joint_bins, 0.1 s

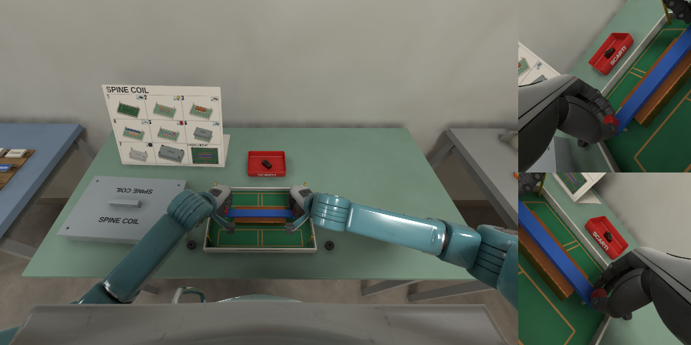R joints 38 38 -77 112 9 -68 68, 396 -114 75, 1 0 -100, 98 20 1, 11, tips 15 32 124, 24 58 125, 6 59 126. L joints 6 17 -35 111 0 -71 28, 396 109 76, 0 0 -100, -98 22 0, 11, tips 15 -34 125, 24 -60 125, 6 -60 126. Torso joints 459. Base. Head 0 53. Camera 101 0 667, 60 0 -80, 0 -100 0

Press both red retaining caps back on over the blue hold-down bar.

128 128 128 128 128 128 128 28 128 124 129 128 130 128 128 130 129 128 128 128 128 128 128 128 27 128 132 129 128 126 128 128 126 129 128 128 128 128 128 128
